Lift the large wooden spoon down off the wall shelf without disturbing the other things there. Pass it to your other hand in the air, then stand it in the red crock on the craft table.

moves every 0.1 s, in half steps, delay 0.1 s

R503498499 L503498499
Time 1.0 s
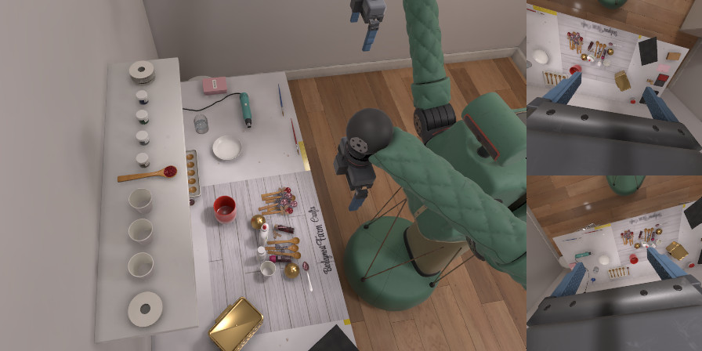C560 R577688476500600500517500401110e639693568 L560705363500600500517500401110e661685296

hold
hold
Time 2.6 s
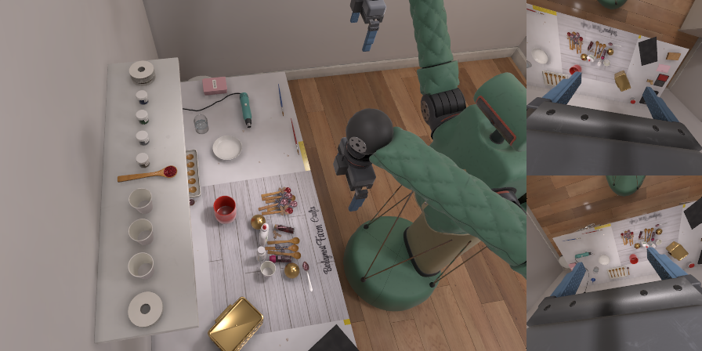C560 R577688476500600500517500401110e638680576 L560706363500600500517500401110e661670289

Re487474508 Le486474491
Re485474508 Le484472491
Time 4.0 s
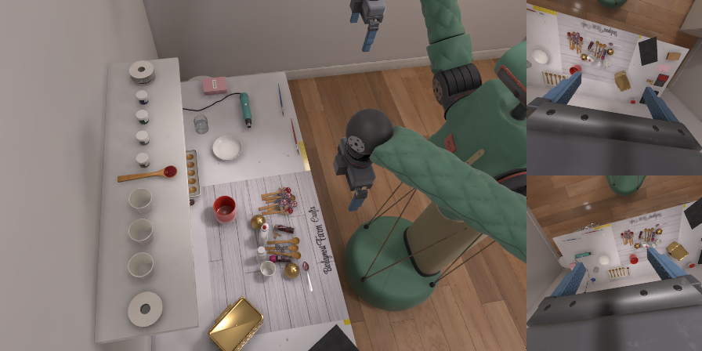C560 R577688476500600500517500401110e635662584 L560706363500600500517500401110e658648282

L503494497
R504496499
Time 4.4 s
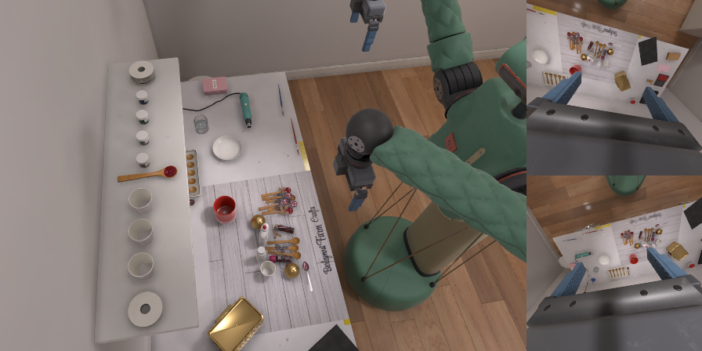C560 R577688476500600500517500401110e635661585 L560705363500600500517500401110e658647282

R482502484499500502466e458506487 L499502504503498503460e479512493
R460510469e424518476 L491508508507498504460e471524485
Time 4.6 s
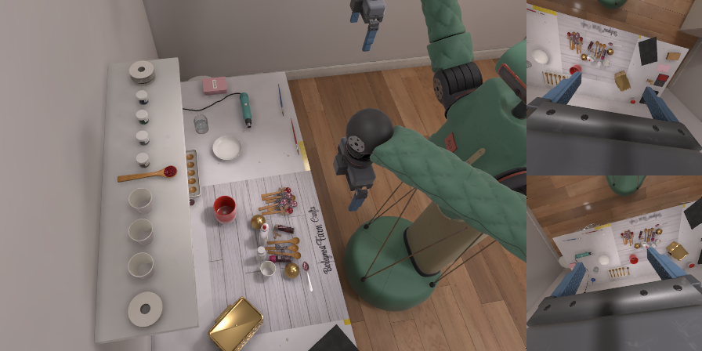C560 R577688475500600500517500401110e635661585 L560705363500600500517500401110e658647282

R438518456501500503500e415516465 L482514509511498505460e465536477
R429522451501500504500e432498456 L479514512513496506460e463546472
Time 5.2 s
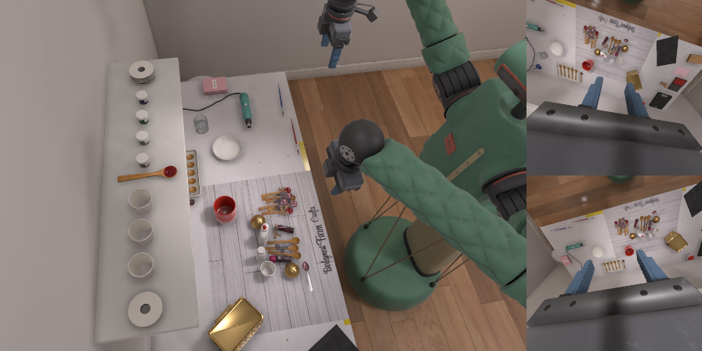C560 R553696460496600500517500401076e615661573 L552711368491599514521516404040e650659274

R420522446e439490433 L475518526518496510500
R418524447500500506500e438494430 L471518525518494510500
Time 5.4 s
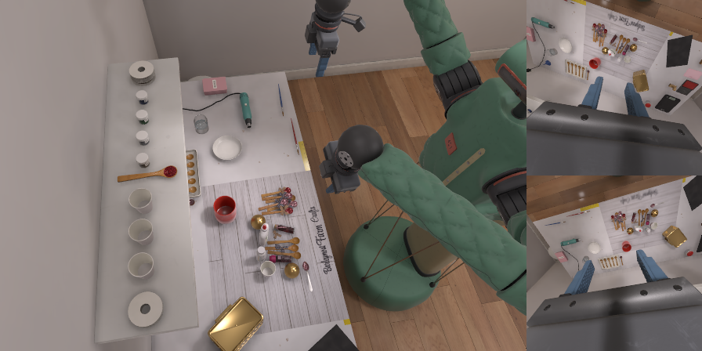C560 R544698454494600499517500401076e609659567 L550713371487597521522523405040e649661273

R416526447500500508500e440496431 L470520522518494510500
R417524445e440500429 L472520523519494512500
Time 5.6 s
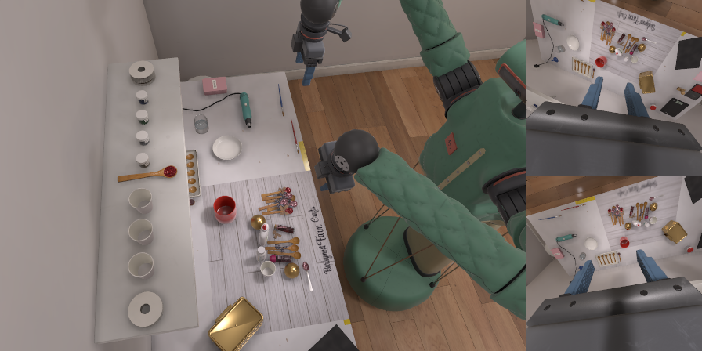C560 R534701449492600499517501401076e603658560 L546716374483595527523530408040e647663272

R419522445498500506500e441504427 L474518523519494512500
R421522444498500508500e441506427 L476516524517494512500
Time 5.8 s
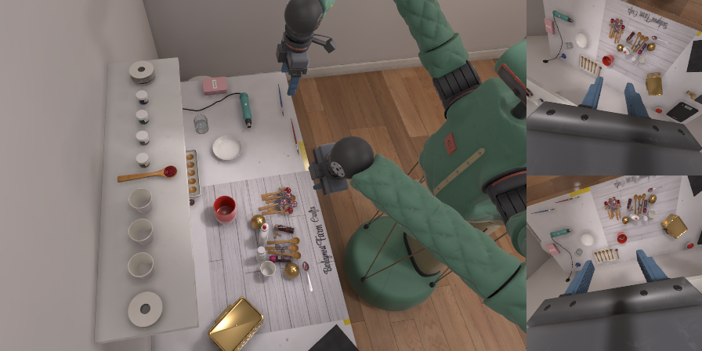C560 R525704443491600499517500401076e597658553 L542719376479592533524538411040e646665270

R420520446498500508500e440508423 L475516526517494512500
R420520448498500506500e441514421 L475518526517494512500
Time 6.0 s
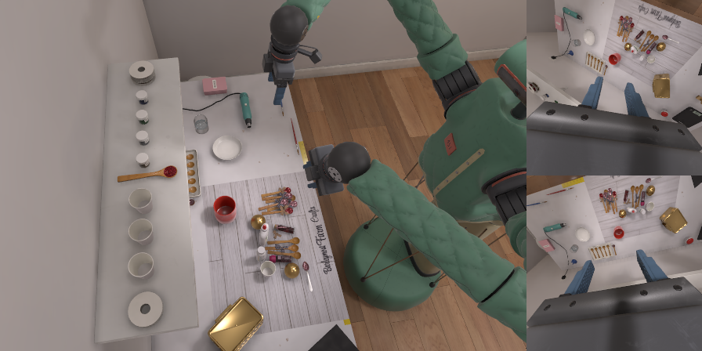C560 R515707436488599498517500401076e592658546 L539721379474589538524544414040e645667269

R418524447498502506500e441518419 L473518525518494510500
R418524447498500508500e442522417 L472518523518494510500
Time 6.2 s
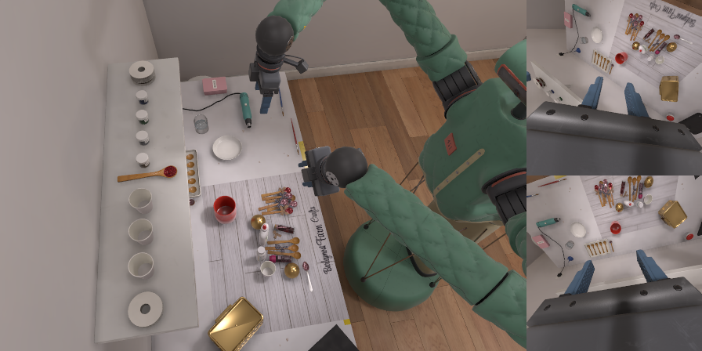C560 R506710431487599498517500401076e587659539 L536723382470585544524551418040e643669269

R418522447500500508500e443526415 L471518525519494512500
R418522447e444528411 L473516525517494512500
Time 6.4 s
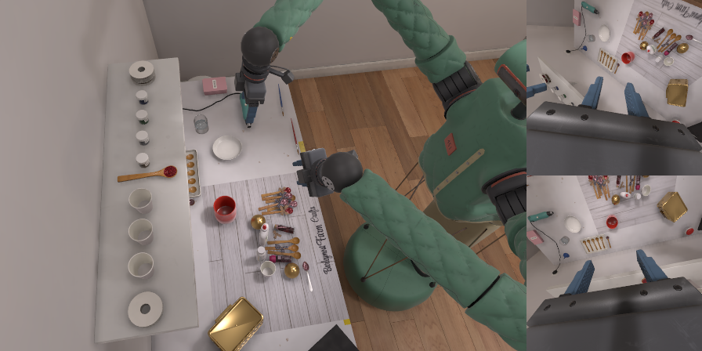C560 R496713425485599498517500401076e581660531 L533725384466581549524557422040e642672268

R418522447498500506500e444532409 L475516526517494512500
R419522450498500508500e448538411 L476516524517494512500
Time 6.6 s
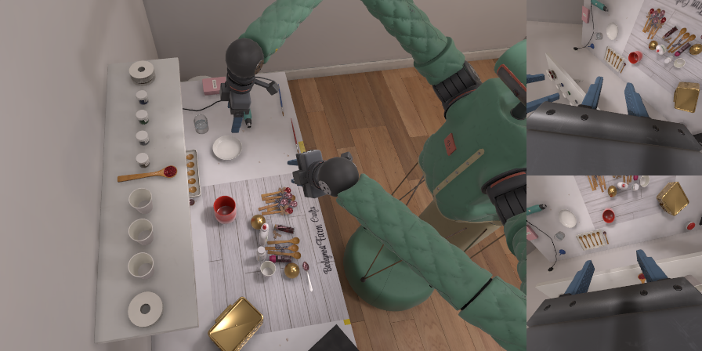C560 R487716418483599498516500401076e576662523 L529728387462576553524564426040e640674268

R419520450498500508500e449542407 L474516523518494510500
R417520449498500508500e449546400 L473514525518494510500
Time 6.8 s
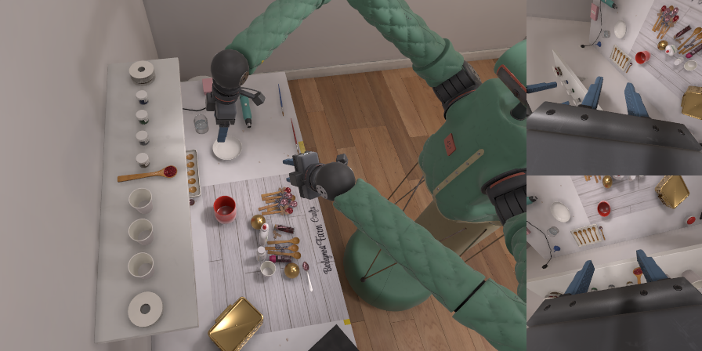C560 R477719413481598497516500401076e572665515 L526730389458570557523569432040e639675267

R417522449e452552397 L473516525517494512500
R417522449498500506500 L475516526517496512500
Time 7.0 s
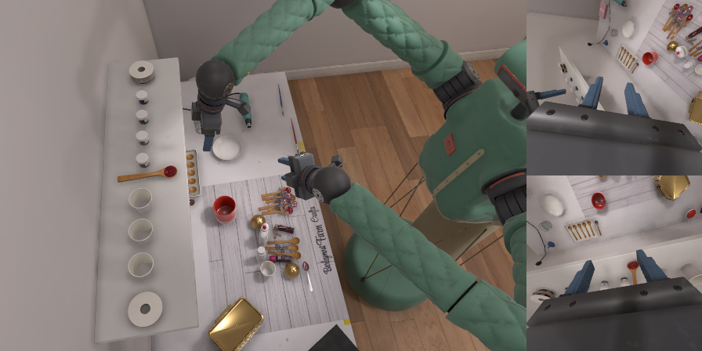C560 R468721407479598497516500401076e567668506 L523732391454565561522575437040e636677268

R419520450500500508500 L478514523514496509500
R424520453500500508500 L482510517512496508500
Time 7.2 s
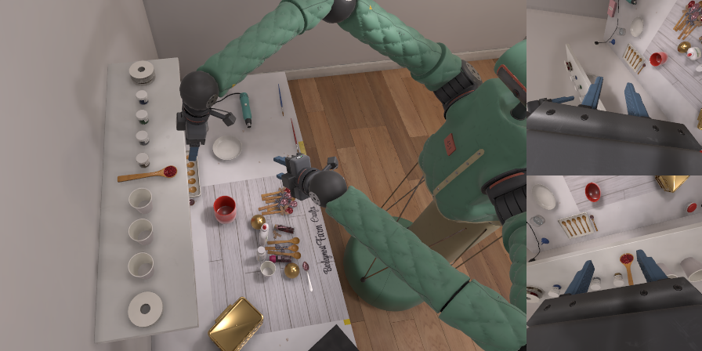C560 R458724401478597496517500401076e563673496 L520734394451559564520579442040e634678268

R440514463498500506500 L488506517510496507500
R456508474 L493504515507496504500
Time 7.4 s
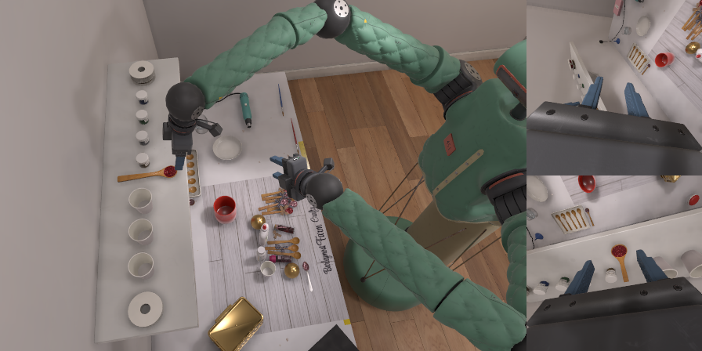C560 R450727395476597496517500401076e559679486 L518735395448555566518582446040e633678269

R476500488499500504500 L499500510503498503500
hold
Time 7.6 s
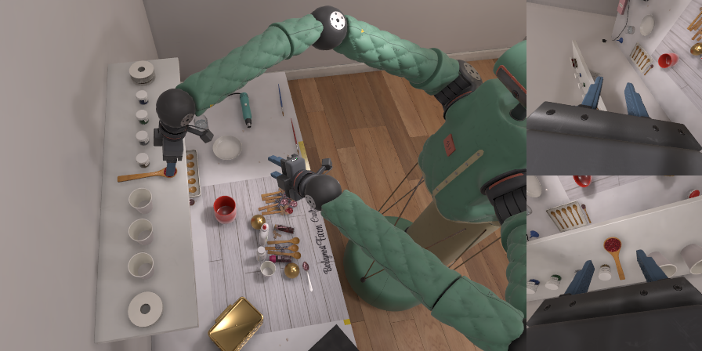C560 R445728393475597496517500401076e557683480 L517736396447552566518584448040e632677270

L505496506
hold
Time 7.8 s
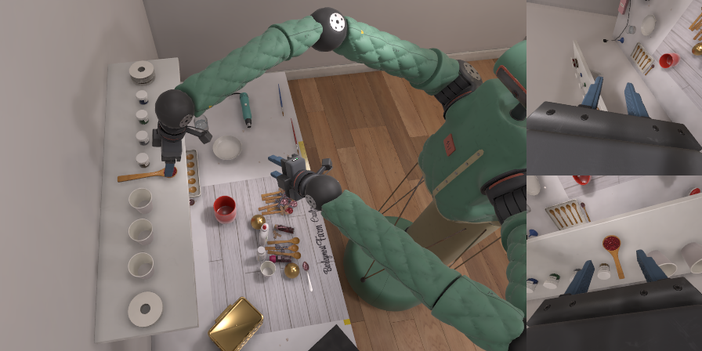C560 R445728393475597496517500401076e557683479 L517736396446552567518584448040e632676271

hold
hold
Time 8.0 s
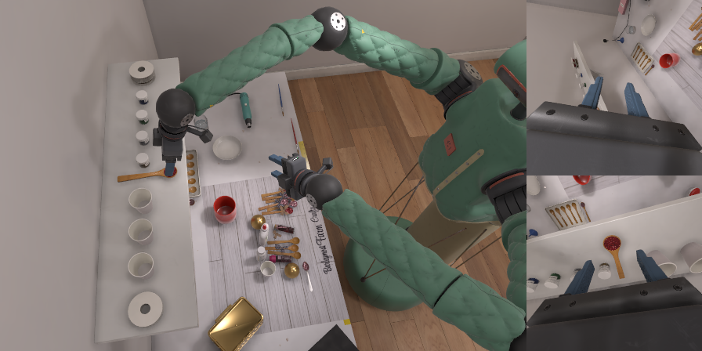C560 R445728393474597496517500401076e557683479 L517736396446552566517584448040e632676271

hold
R503496505 L502496507
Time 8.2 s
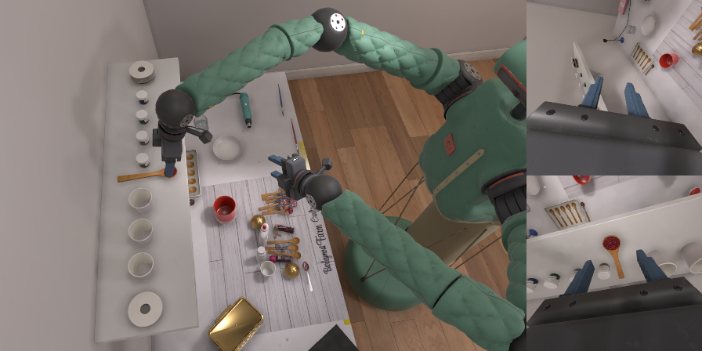C560 R445728392474597496517500401076e557683478 L517736396446552566518584448040e632677270

hold
hold
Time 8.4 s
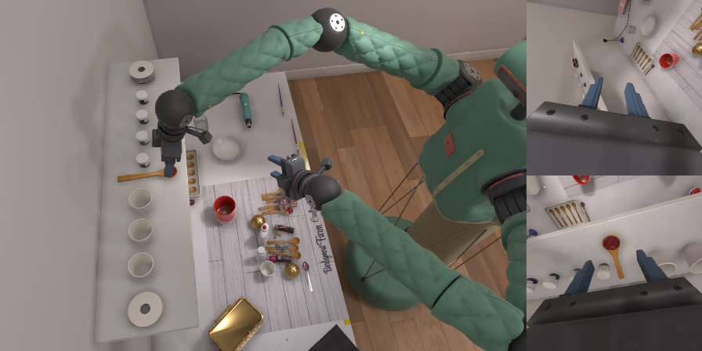C560 R445728392474597496517500401076e557683478 L517736396446552567518584449040e632677271

R505496506
hold
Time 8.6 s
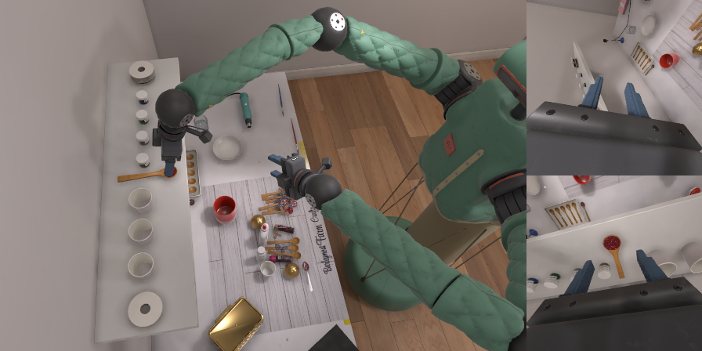C560 R445728393474597496517500401076e557683479 L517736397446552566518584448040e632676271

R497504503500500500460
R481518500500500500460
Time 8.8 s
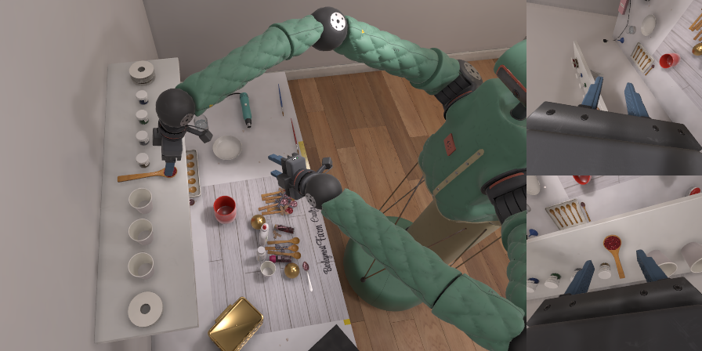C560 R445728393474597496517500401076e557683479 L517736397446552566518584448040e632676271

R466532500500500500460
R460542500500500500475
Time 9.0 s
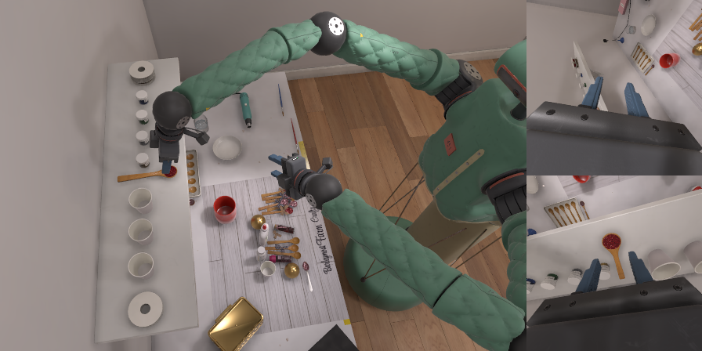C560 R442731392475597496517500401040e556685477 L517736396446552566518584448040e632677271

R463544499
R475536501
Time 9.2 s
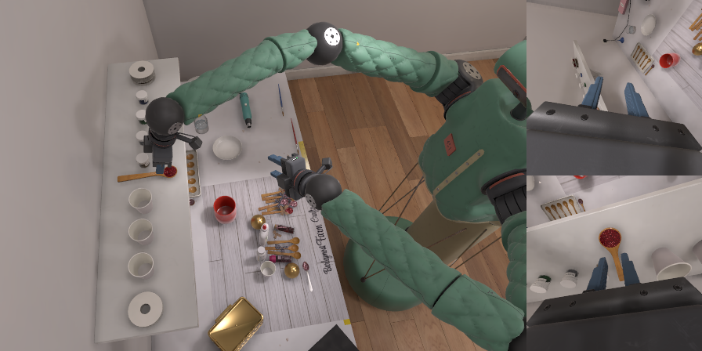C560 R437736392475597496517500401025e554690472 L517736396446552566518584448040e632677271

R489526503
R496522505499500502500
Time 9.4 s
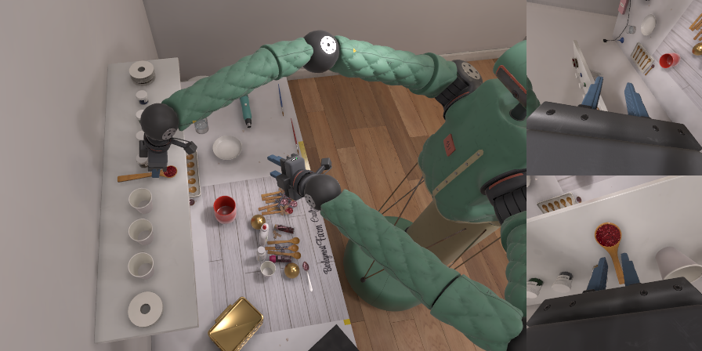C560 R434740392475597496516500401025e553695469 L516736396447552567518584448040e632676271

R498516506
R501508504
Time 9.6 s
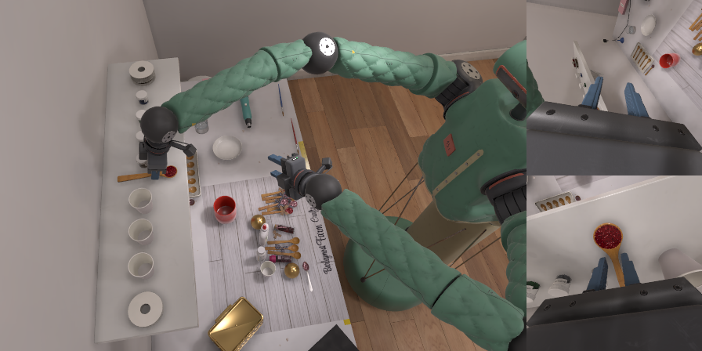C560 R433743392475597496516500401025e552696469 L517736396446552566518584448040e632676271

hold
hold
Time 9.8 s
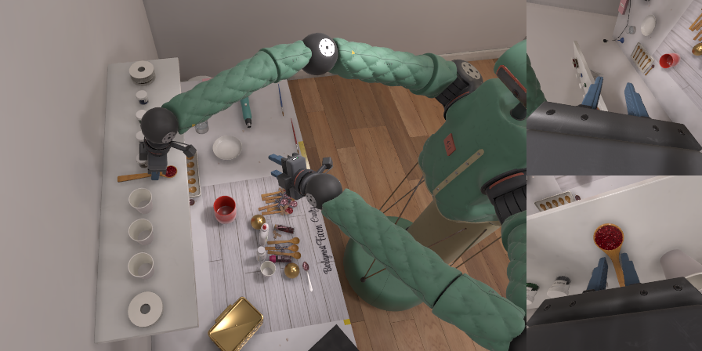C560 R433744392474597496517500401025e552697469 L517736397446552566518584448040e632676271

hold
R505498506500500500475
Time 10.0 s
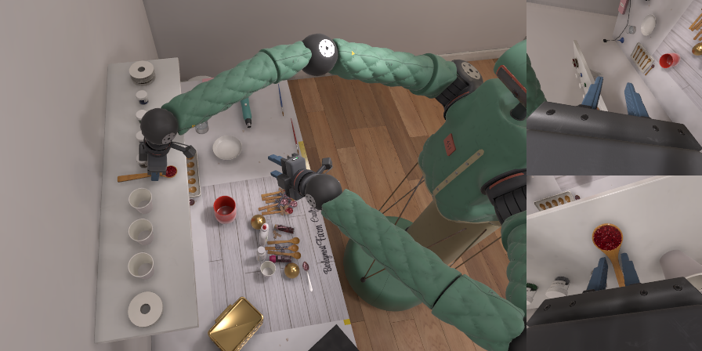C560 R433744392474597496517500401025e552697469 L517736396446552566518584448040e632676271

hold
hold
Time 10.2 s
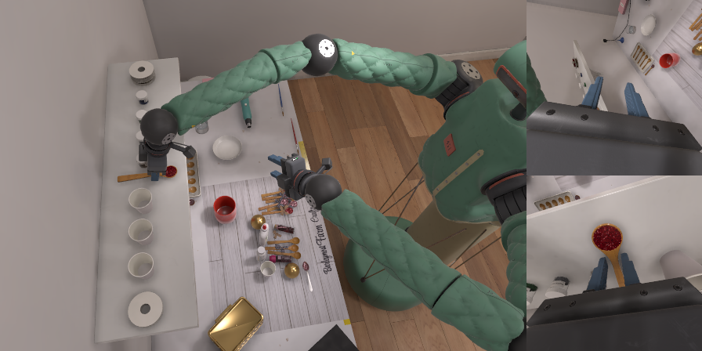C560 R433744392475597496517500401025e552697469 L517736396446552566518584448040e632676271

hold
hold
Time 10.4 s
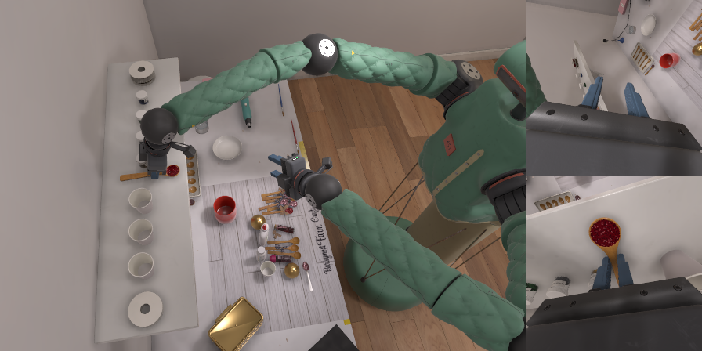C560 R433744392475597496517500401013e552697469 L517736396446552566518584448040e632676271

hold
R511474505e502514459
R521452507
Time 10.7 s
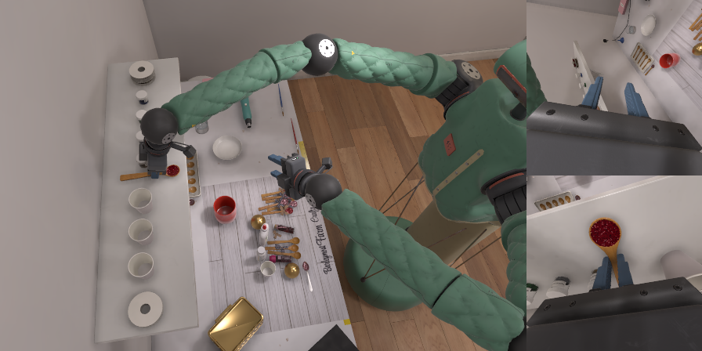C560 R433744392475597496517500401013e553696469 L517736396446552566518584448040e632676271

R543442511
R562456515
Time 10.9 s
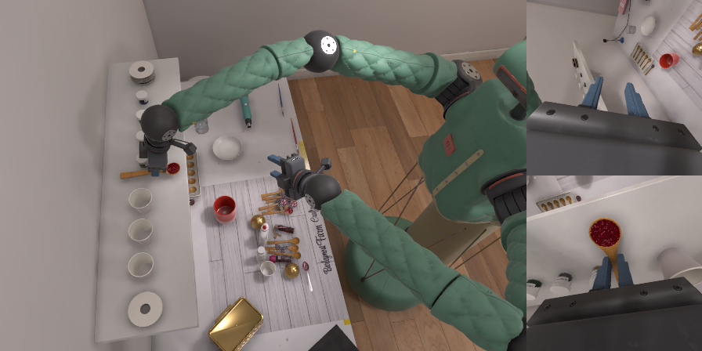C560 R434739392474597496517500401013e554693470 L517736396447552566518584448040e632676271

R581466521
R598480522
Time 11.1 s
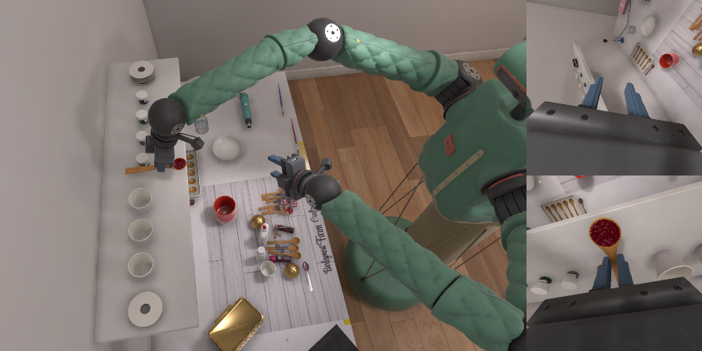C560 R441735393474596496517500401013e556687477 L517736396446552567518584449040e632676271

R600488523497502497500e517466560
R601490519495504496500
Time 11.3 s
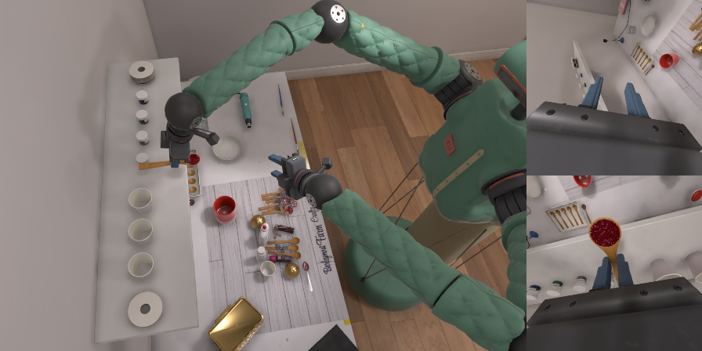C560 R452732395474596496517500401013e559680487 L517736397446552566518584448040e632676271

R602492517491506495500
R603496518488508492500
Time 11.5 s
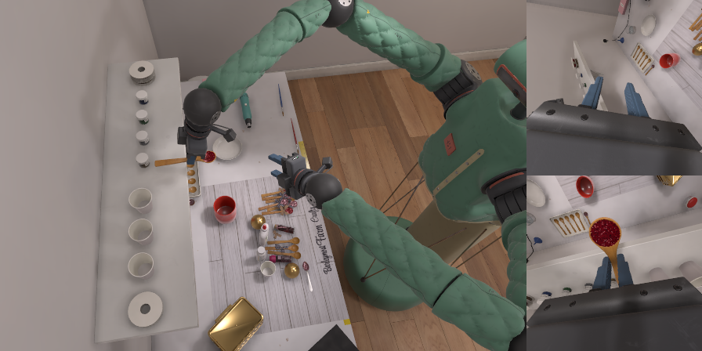C560 R462732397474596494515498401012e562674496 L517736397446552566518584448040e632677271

R602502521485510489500e513494565
R600506523481512488500e513500567
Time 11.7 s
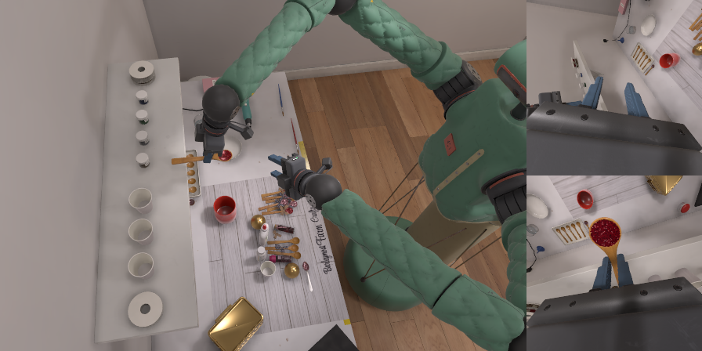C560 R474731398476597491512494401012e565671505 L517736396446552566518584449040e632677271

R584518526475514486500e505518571
R563530528473516485500
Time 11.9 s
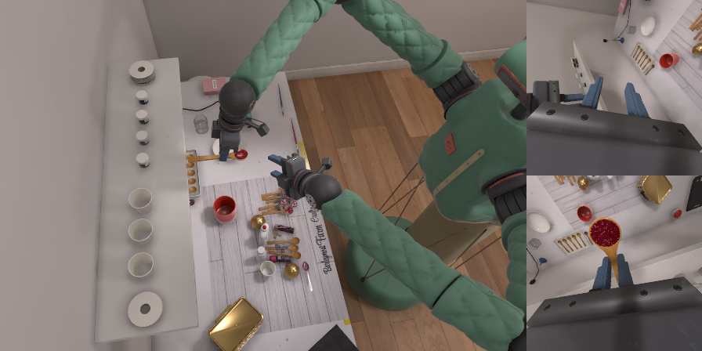C560 R485732400479597485507486401012e569669514 L517736396446552567518584448040e632677271

R537540528471518485500
R521544527471518485500
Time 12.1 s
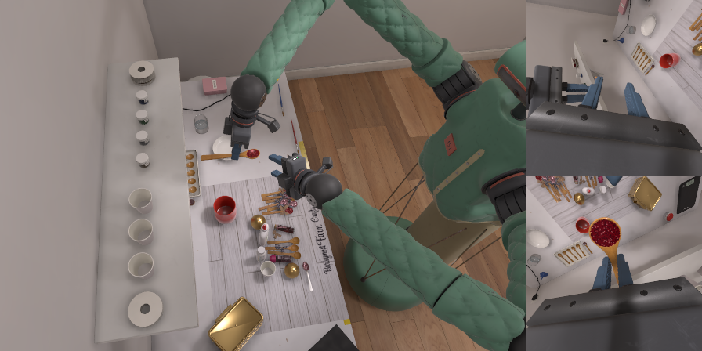C560 R492736403482596477500476403012e570671523 L517736397446552566518584448040e632677271

R513544525471518485500
R513540525473518487500
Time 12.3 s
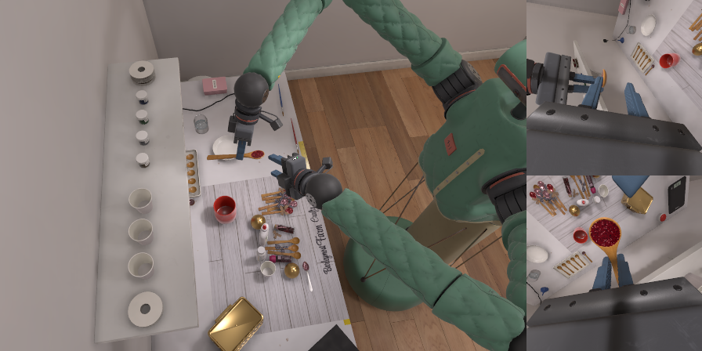C560 R494741406486593467492466406013e570676531 L517736397446552566518584448040e632677270

R512532521480514490500e491544537
R510518516485508493500e490532520
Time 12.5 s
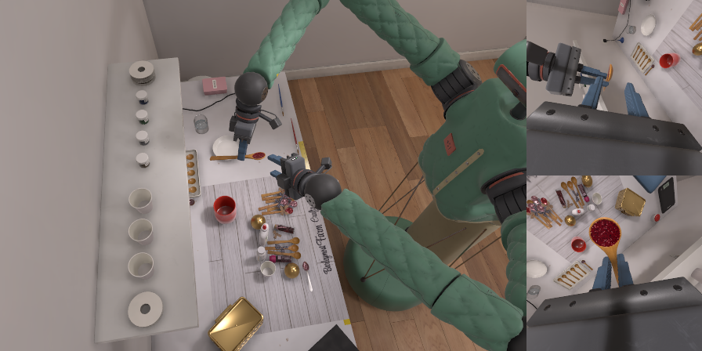C560 R495746408488590459484457411013e570681538 L517736397446552566518584448040e632677270

R506508508493504496500
L504498499
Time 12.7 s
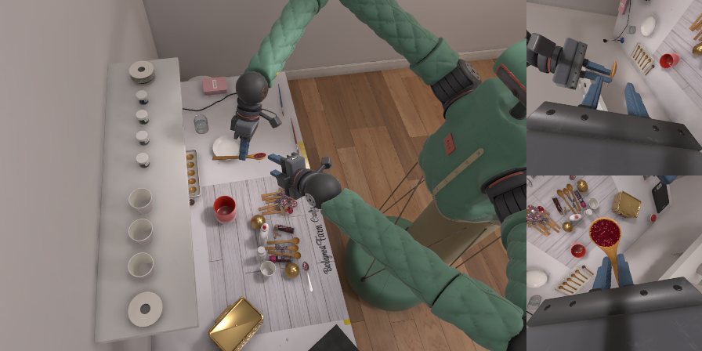C560 R496748410489588454480452414013e570683542 L517736397446552566518584448040e632677270

hold
hold
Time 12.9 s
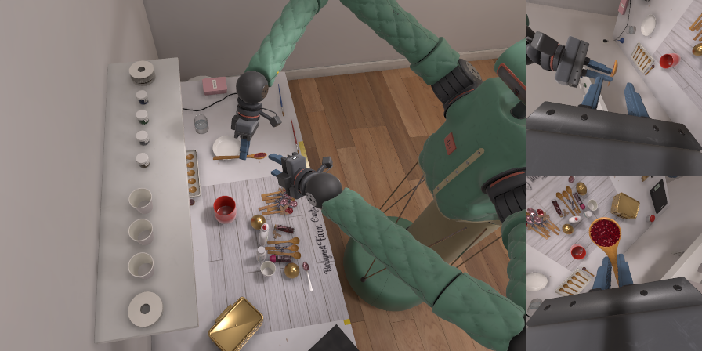C560 R496749410489588453479452415013e570684543 L517736397446552566518584448040e632677270

hold
R504496501
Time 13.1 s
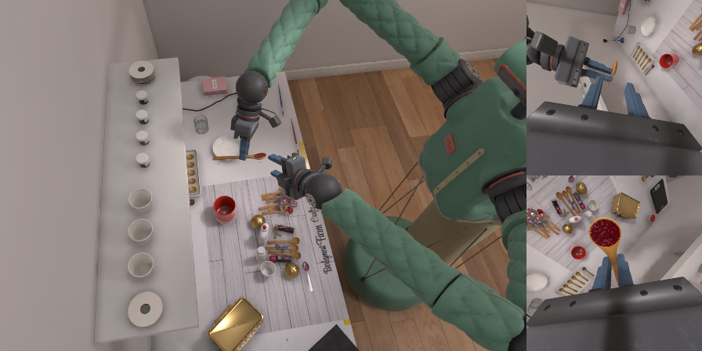C560 R496749410489588453479452415013e570684543 L517736397446552566518584448040e632677270

R506494502
R506494500
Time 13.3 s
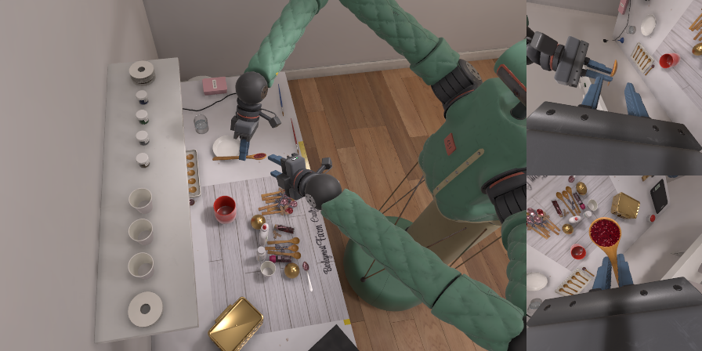C560 R496749410489588453479452415013e570684543 L517736396446552566518584448040e632677270

hold
hold
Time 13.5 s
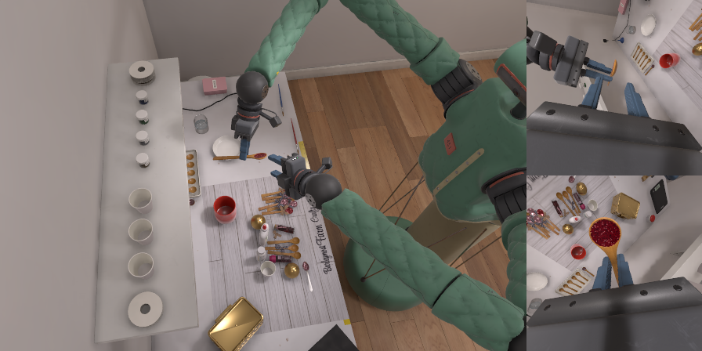C560 R496748410489588453479452415013e570684543 L517736397446552566518584448040e632677270

hold
L493508517
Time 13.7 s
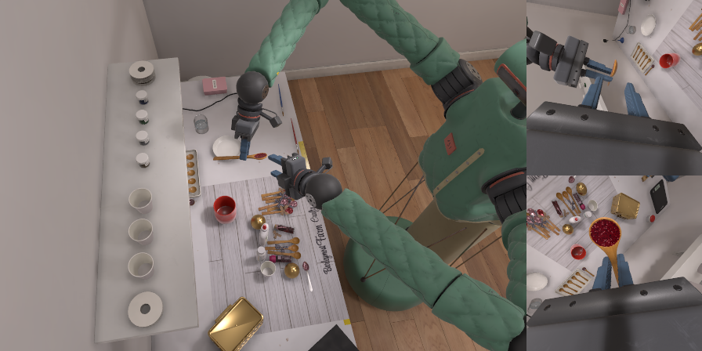C560 R496748410489588453479452415013e570684543 L517736397446552566518584448040e632677270

L484520533
L476530545
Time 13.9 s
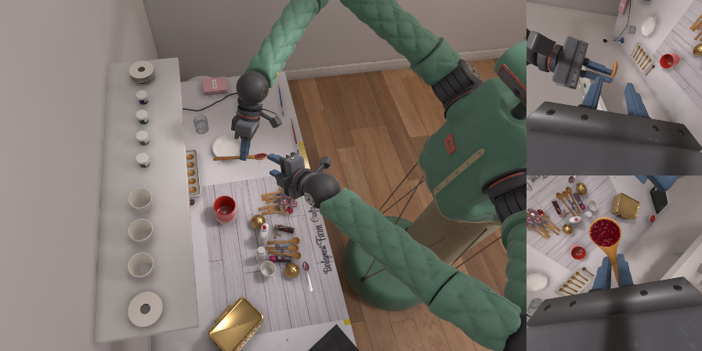C560 R496748410489588453479452415013e570684543 L516737399447552567518584448040e630676272

L472532548
L476526543499500502500
